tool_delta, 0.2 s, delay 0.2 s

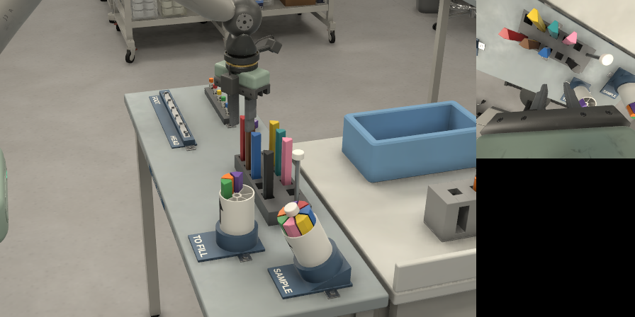R 5 663 1391, 0 100 0, 73 0 -69, 32. Base. Camera 859, 0 47 88, 100 0 0

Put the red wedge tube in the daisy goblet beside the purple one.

R576433503501501415500
